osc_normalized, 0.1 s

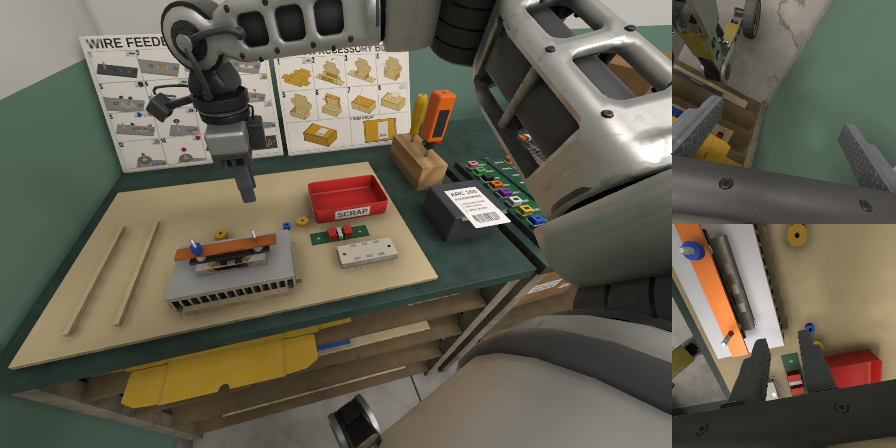R 482 -88 153, 0 0 -100, 96 -30 0, 28. L 20 375 246, 0 0 -100, 0 100 0, 110. Base. Head -30 45. Camera 110 -41 409, 61 -36 -70, -51 -86 0

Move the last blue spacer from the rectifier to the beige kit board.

[-0.037, 0.131, 0.004, 0.000, 0.000, 0.000, 0.50, 0.000, 0.000, 0.000, 0.000, 0.000, 0.000, -1.00, 0.000, 0.000, 0.000, 0.000, 0.000]
